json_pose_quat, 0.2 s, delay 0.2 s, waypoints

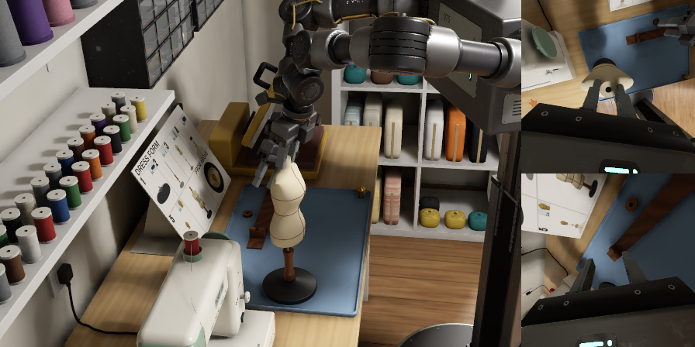R 574 -204 154, 50 14 -86, -76 -42 -51, 50. L 576 80 378, 17 -19 -97, -77 -64 -1, 27. Base. Camera 904 1486 1167, -16 -85 -50, -98 21 -5
{"right": {"position": [0.574, -0.204, 0.154], "rotation": [0.195, -0.821, 0.504, -0.184], "gripper": 0.050}, "left": {"position": [0.576, 0.080, 0.378], "rotation": [0.052, 0.898, -0.421, 0.119], "gripper": 0.027}, "base": [0.000, 0.000, 0.000]}

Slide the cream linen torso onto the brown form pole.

{"right": {"position": [0.589, -0.240, 0.127], "rotation": [0.113, -0.897, 0.401, -0.144]}, "left": {"position": [0.575, 0.080, 0.333], "rotation": [0.056, 0.898, -0.421, 0.117], "gripper": 0.000}}
